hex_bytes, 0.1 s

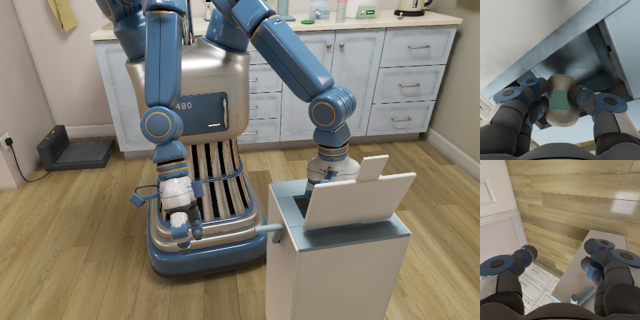R -115 453 468, 19 86 -48, -5 50 86, 60, tips 0 -42 116, 15 41 117, -15 41 117. L 194 460 575, 11 99 -6, -93 13 35, 28, tips 0 26 116, 15 -23 118, -16 -25 118. Camera 1026, -1 52 86, 100 3 0

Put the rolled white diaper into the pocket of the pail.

8008008008008008007A48008008008008008008008008007EE8218BD800800800CB1800800800800800800800800800
